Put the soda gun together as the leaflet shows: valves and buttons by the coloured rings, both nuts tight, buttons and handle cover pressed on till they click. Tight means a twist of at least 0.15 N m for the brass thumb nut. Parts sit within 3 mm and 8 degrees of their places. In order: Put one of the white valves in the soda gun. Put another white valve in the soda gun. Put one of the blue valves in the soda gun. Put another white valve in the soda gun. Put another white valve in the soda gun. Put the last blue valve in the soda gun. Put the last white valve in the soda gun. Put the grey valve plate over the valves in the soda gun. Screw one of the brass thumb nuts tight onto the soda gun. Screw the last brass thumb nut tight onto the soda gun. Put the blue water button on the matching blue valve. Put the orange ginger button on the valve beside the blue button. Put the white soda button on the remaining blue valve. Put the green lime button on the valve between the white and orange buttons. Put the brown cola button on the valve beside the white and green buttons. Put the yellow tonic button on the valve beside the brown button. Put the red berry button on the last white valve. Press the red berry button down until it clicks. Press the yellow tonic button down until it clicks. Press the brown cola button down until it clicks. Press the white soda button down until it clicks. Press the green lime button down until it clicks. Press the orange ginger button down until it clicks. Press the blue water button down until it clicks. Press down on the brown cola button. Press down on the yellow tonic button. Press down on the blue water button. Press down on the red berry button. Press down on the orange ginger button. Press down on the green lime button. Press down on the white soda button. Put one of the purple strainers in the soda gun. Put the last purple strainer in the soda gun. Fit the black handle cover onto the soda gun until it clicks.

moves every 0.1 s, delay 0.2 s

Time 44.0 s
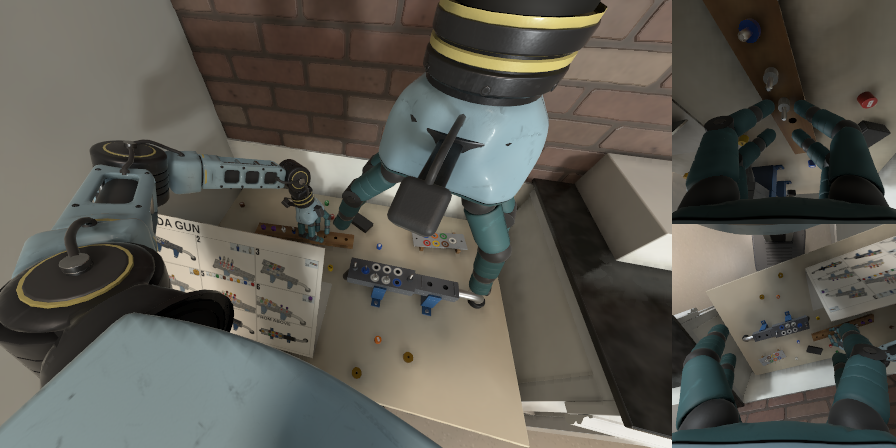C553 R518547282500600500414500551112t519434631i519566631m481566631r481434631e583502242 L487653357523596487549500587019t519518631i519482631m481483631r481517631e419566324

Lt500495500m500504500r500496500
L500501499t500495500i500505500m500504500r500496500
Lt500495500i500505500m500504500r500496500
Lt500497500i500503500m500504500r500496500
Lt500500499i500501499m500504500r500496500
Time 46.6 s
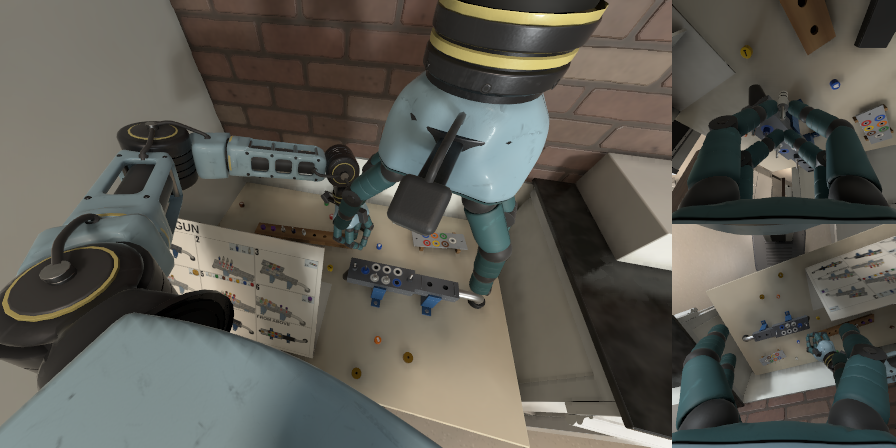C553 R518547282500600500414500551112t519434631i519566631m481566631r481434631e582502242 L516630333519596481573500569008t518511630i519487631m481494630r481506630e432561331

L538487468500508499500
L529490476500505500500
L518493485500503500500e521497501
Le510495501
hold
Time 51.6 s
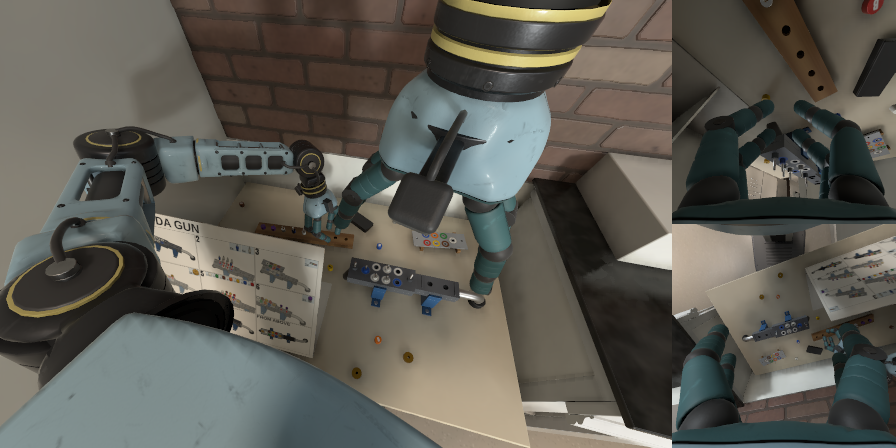C553 R518546282500600500414500551112t519434631i519566631m481566631r481434631e582502242 L493636347520596480572500569019t518518631i519482631m481483631r481518631e418561325

L470509519
L482505511
L491502505501499500500
hold
hold
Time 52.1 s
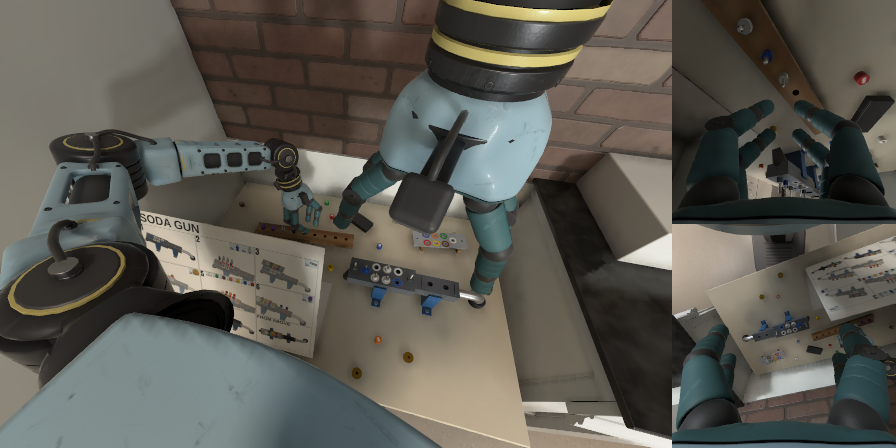C553 R518546282500600500414500551112t519434631i519566631m481566631r481434631e583502242 L479640356520596481570500572019t518518631i519482631m481483631r481518631e413560321

hold
L500508499
L500516499
L500523499
L501525498
L501523499500500500500
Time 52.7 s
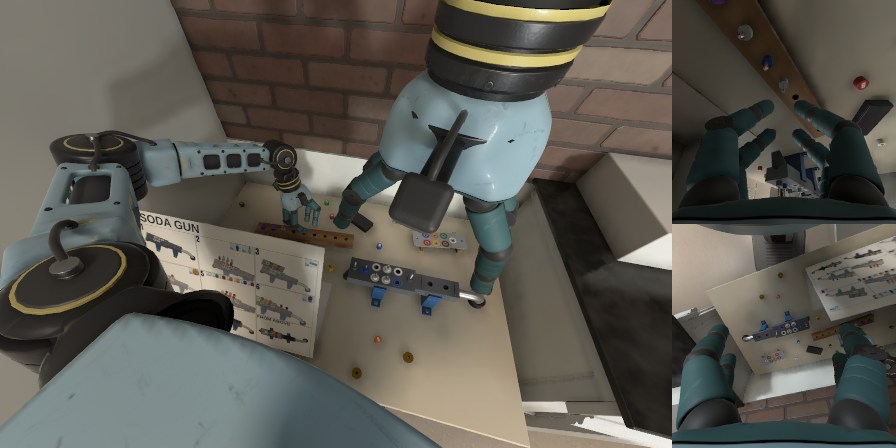C553 R518546282500600500414500551112t519434631i519566631m481566631r481434631e583502242 L478642357520596481569499572019t518518631i519482631m481483631r481518631e413561321

L500520498
L500516499
L500512498
L500507499
hold
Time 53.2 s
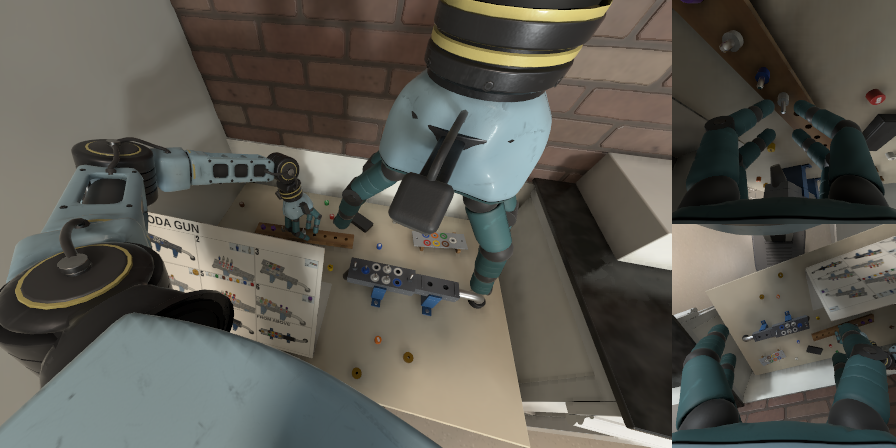C553 R518546282500600500414500551112t519434631i519566631m481566631r481434631e582502242 L478651357520596481570500572019t518518631i519482631m481483631r481518631e415564322

hold
hold
hold
Lt500495500i500505500m500505500r500495500
hold
Lt500495500r500495500
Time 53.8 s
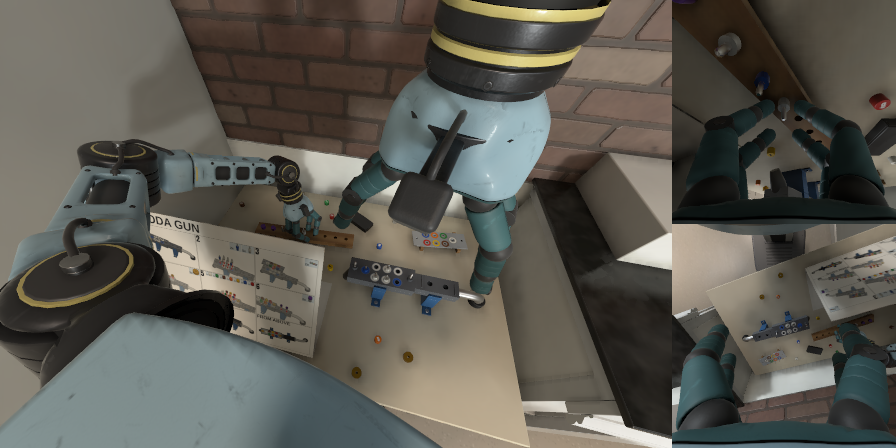C553 R518546282500600500414500551112t519434631i519566631m481566631r481434631e582502242 L478653357520596481569500572019t518518631i519482631m481483631r481518631e416565323

L501501499500500500500t500495500i500506500m500505500r500495500
Lt500495500i500506500m500505500r500495500
Lt500500499m500505500r500495500
Lt500501499i500502499m500505500r500495500
Lm500505500r500495500
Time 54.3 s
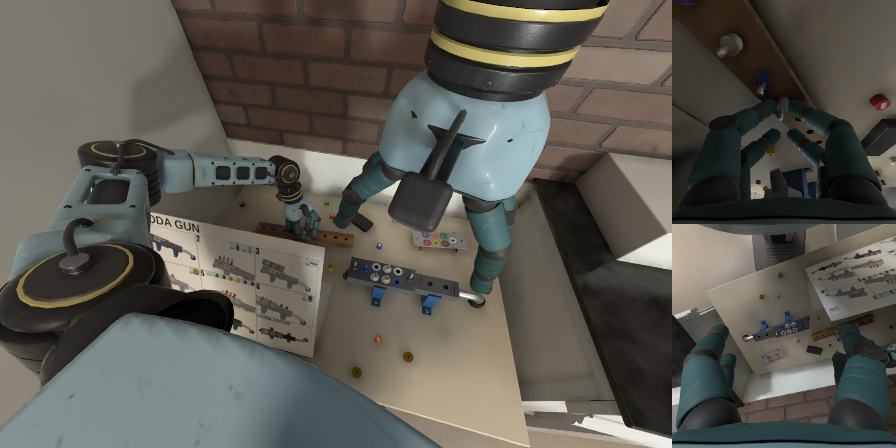C553 R518546282500600500414500551112t519434631i519566631m481566631r481434631e583502242 L478653357520596481569500572010t518512631i519485632m481489631r481511631e416565323

Lt500496499i500506498m500502499r500498499
Lt500493498i500511496m500506496r500493496
Li500512496
Lm500506497
hold
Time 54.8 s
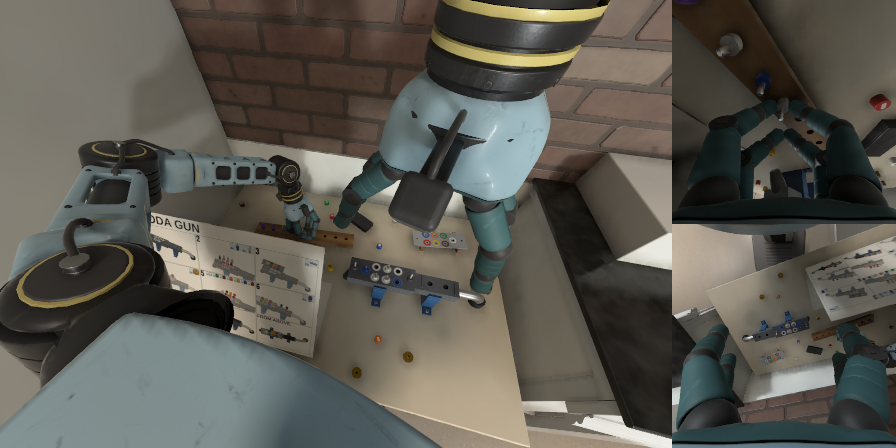C553 R518546282500600500414500551112t519434631i519566631m481566631r481434631e583502242 L478653357519596481569500572010t518511631i519485631m481493631r481507631e416565323

hold
L501494498
L501486498
L503474497500498500500i500509497m500505498r500496498
L507465495500494500500t500497499i500506498m500503499r500498499
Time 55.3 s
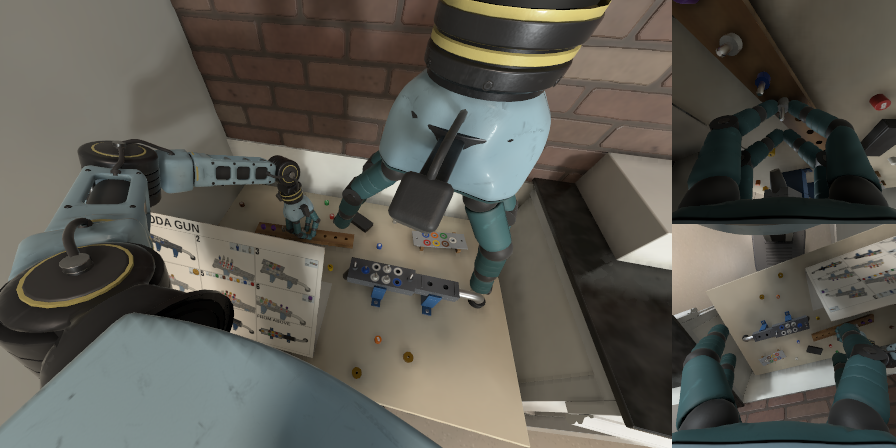C553 R518546282500600500414500551112t519434631i519566631m481566631r481434631e582502242 L478653357520596481569500572008t518511631i519487631m481493630r481506630e416565323

L517461487500488500500
L529463480500481500500
L539469473500475500500t500496499
L546475470500470500500i500507498r500497499e506493505
L549479468500466499500t500495498i500508497m500504498r500496498
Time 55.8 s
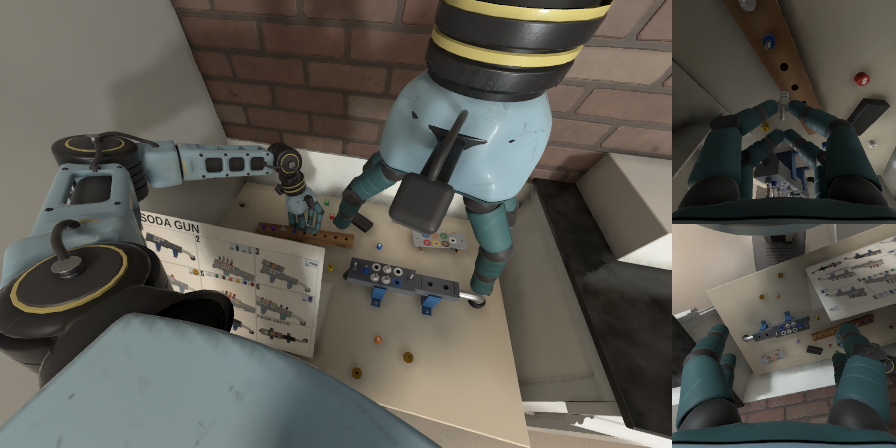C553 R518546282500600500414500551112t519434631i519566631m481566631r481434631e583502242 L484640353522596484559500581008t518511631i519487631m481493630r481506630e413561321

L550482468499464499500t500494498i500509497m500505498r500495498
L549484468499462499500m500506497r500494497
L548484468499462499500i500510497
L547484468500462499500
L547484468500463499500
